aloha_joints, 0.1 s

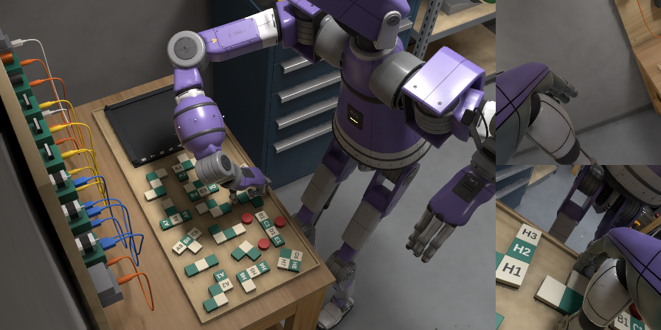R joints 96 33 -115 99 115 -72 -113, 307 -102 21, -1 0 -100, -98 20 1, 62, tips 15 8 124, 24 85 125, 6 86 125, -10 40 66. L joints 83 108 -26 124 106 -85 24, 302 384 433, 0 0 -100, -100 0 0, 96, tips 15 12 123, 21 -106 124, 4 -106 125, -13 -107 122. Torso joints 497. Base. Camera 914 570 1260, -42 -47 -77, -76 65 2
[1.454, 1.893, -0.453, 2.158, 1.852, -1.486, 0.425, 1.00, 0.015, 0.012, 0.123, 0.021, -0.106, 0.124, 0.004, -0.106, 0.125, -0.013, -0.107, 0.122, 1.684, 0.568, -2.000, 1.722, 2.001, -1.257, -1.966, 0.65, 0.015, 0.008, 0.124, 0.024, 0.085, 0.125, 0.006, 0.086, 0.125, -0.010, 0.040, 0.066, 0.497, 0.000, 0.000, 0.000]

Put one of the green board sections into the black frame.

[1.454, 1.893, -0.453, 2.158, 1.851, -1.486, 0.425, 1.00, 0.015, 0.012, 0.123, 0.021, -0.106, 0.124, 0.004, -0.106, 0.125, -0.013, -0.107, 0.122, 1.684, 0.568, -1.999, 1.720, 2.003, -1.258, -1.967, 0.61, 0.015, 0.012, 0.124, 0.024, 0.082, 0.125, 0.006, 0.083, 0.125, -0.010, 0.040, 0.066, 0.497, 0.000, 0.000, 0.000]
